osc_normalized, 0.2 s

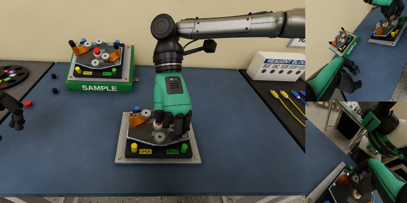R 379 -154 77, -4 0 -100, -99 9 4, 17, tips 11 31 123, 24 60 125, 6 65 126, -10 41 57, -21 40 52. L 428 204 109, 0 0 -100, -77 64 0, 21, tips 15 -28 125, 24 -65 126, 6 -64 126, -10 -40 66, -22 -39 60. Base. Head -16 32. Camera 176 -24 379, 69 -23 -69, -26 -96 6

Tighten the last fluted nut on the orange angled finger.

[0.000, 0.000, 0.000, 0.000, 0.000, 0.000, 0.96, 0.003, -0.017, 0.014, -0.002, 0.008, 0.003, 0.001, 0.017, 0.007, 0.000, 0.000, 0.000, 0.000, 0.000, 0.000, 0.000, 0.000, 0.000, 0.000, 0.000, 0.000, 0.55, 0.000, 0.000, 0.000, 0.000, 0.000, 0.000, 0.000, 0.000, 0.000, 0.000, 0.000, 0.000, 0.000, 0.000, 0.000, 0.000, 0.000, 0.000, 0.000, 0.000]
